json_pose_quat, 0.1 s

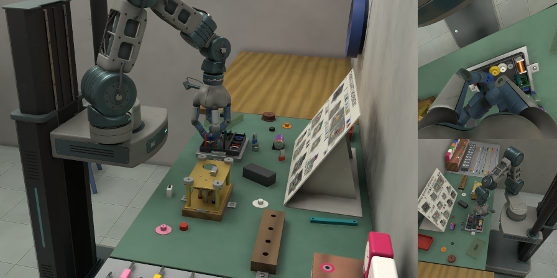R 326 72 59, -2 -3 -100, 91 40 -3, 8, tips 0 -14 158, -23 0 98, 0 13 157, -21 0 124. Base. Camera 650 -1205 617, -23 89 -40, 97 26 2
{"arm": {"position": [0.326, 0.072, 0.059], "rotation": [0.002, 0.545, 0.838, -0.018], "gripper": 0.008, "thumb": [0.000, -0.014, 0.158], "index": [-0.023, 0.000, 0.098], "middle": [0.000, 0.013, 0.157], "ring": [-0.021, 0.000, 0.124]}, "base": [0.000, 0.000, 0.000]}

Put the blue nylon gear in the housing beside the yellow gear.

{"arm": {"position": [0.326, 0.073, 0.056], "rotation": [0.003, 0.544, 0.839, -0.020], "gripper": 0.005, "thumb": [0.000, -0.012, 0.157], "middle": [0.000, 0.010, 0.156]}}
